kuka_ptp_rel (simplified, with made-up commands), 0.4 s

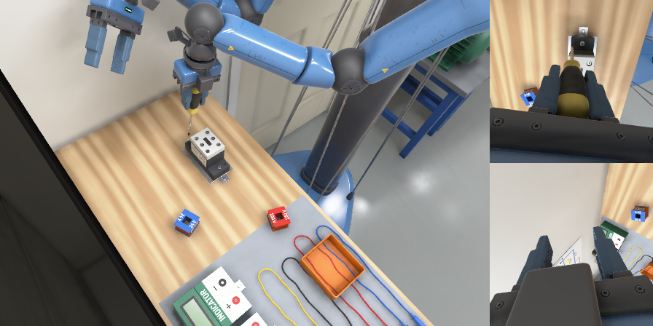R joints 20 20 116 34 -97 77, 609 -274 379, 66 35 -66, -70 -2 -71, 56. L joints -49 32 78 -1 -104 124, 454 -203 221, 9 -8 -99, -96 24 -11, 30. Torso joints 840. Base. Camera 835 269 911, -43 -32 -85, -71 70 9

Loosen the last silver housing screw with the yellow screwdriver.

R: PTP_REL {A1 -0.02, A2 -0.03, A3 0.10, A4 -0.02, A5 -0.03, A6 0.03}
L: PTP_REL {A1 1.77, A2 -3.22, A3 7.69, A4 -0.12, A5 0.87, A6 -45.66}
L: GRIP(0.4)
